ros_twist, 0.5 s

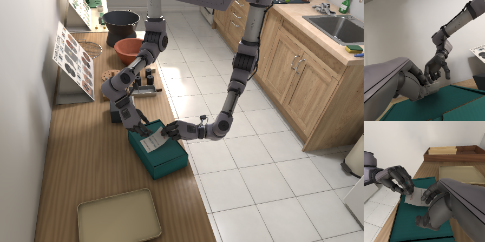R 366 -60 919, -43 45 -78, 81 57 -12, 40, tips 15 19 124, 23 75 125, 5 75 126, -11 40 66, -27 37 59. L 362 17 918, 26 -80 -54, -51 36 -78, 0, tips 15 -40 123, 21 -51 125, 5 -51 124, -12 -43 56, -28 -40 51. Base. Camera 1135 353 1748, -70 -24 -67, -39 92 8

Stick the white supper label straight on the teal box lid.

right_twist: {linear: {x: 0.030, y: 0.032, z: -0.044}, angular: {x: 0.01, y: 0.01, z: 0.00}}
right_gripper: {position: 0.040}
right_thumb: {thumb_x: 0.000, thumb_y: 0.000, thumb_z: 0.000}
right_index: {index_x: 0.000, index_y: 0.000, index_z: 0.000}
right_middle: {middle_x: 0.000, middle_y: 0.000, middle_z: 0.000}
right_ring: {ring_x: 0.000, ring_y: 0.000, ring_z: 0.000}
right_little: {little_x: 0.000, little_y: 0.000, little_z: 0.000}
left_twist: {linear: {x: -0.015, y: 0.010, z: -0.039}, angular: {x: 0.03, y: 0.03, z: 0.01}}
left_gripper: {position: 0.000}
left_thumb: {thumb_x: 0.000, thumb_y: 0.000, thumb_z: 0.000}
left_index: {index_x: 0.000, index_y: 0.000, index_z: 0.000}
left_middle: {middle_x: 0.000, middle_y: 0.000, middle_z: 0.000}
left_ring: {ring_x: 0.000, ring_y: 0.000, ring_z: 0.000}
left_little: {little_x: 0.000, little_y: 0.000, little_z: 0.000}
cmd_vel: {linear: {x: 0.000, y: 0.000}, angular: {z: 0.000}}
